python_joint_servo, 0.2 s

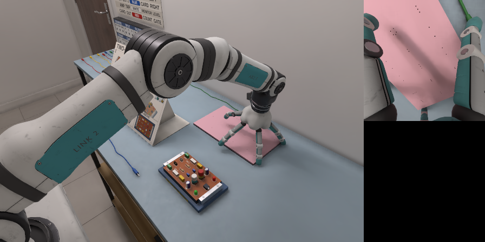R joints -1 64 58 11 59 85, 760 49 812, 0 17 -99, -1 -99 -17, 158, tips 0 -117 127, 109 -35 133, 69 96 129, -70 96 128, -111 -36 130. Torso joints 653. Base. Camera 195 -317 1403, 47 64 -61, 77 -63 -7
arm.servo_j([-0.009, 1.112, 1.013, 0.200, 1.021, 1.489])
arm.gripper.move(0.158)
arm.move_thumb(0.000, -0.117, 0.127)
arm.move_index(0.109, -0.035, 0.133)
arm.move_middle(0.069, 0.096, 0.129)
arm.move_ring(-0.070, 0.096, 0.128)
arm.move_little(-0.111, -0.036, 0.130)
torso.move(0.653)
base.move(0.000, 0.000, 0.000)

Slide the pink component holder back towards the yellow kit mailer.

arm.servo_j([-0.018, 1.116, 1.006, 0.203, 1.023, 1.496])
arm.move_index(0.113, -0.037, 0.128)
arm.move_middle(0.070, 0.096, 0.128)
arm.move_little(-0.113, -0.037, 0.128)
